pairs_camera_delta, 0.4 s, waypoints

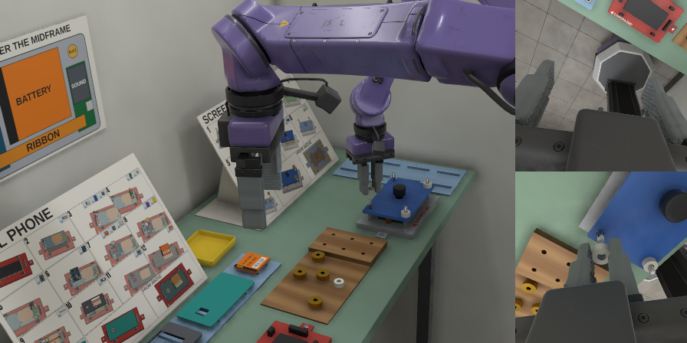R 251 35 1524, 7 90 43, 97 -17 19, 19. L 7 35 878, 7 90 43, 21 -43 88, 94. Base. Camera 803, -7 -90 -43

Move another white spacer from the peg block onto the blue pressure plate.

R: position x=+0 y=+15 z=+8 rotation rx=+0.0 ry=+0.0 rz=+0.1 grip=-19 | L: position x=+0 y=+0 z=+0
